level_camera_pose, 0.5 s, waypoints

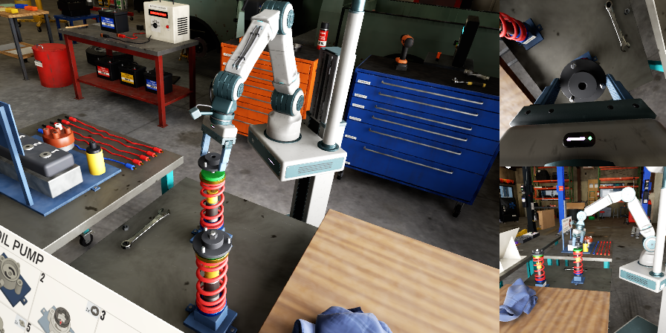R -72 545 917, -16 98 -13, -61 0 79, 88. Base. Camera 868, 4 52 85, 100 -7 0
R482636479484598487439500579088 B500500500

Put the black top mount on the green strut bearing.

R482643479484598487439501579083
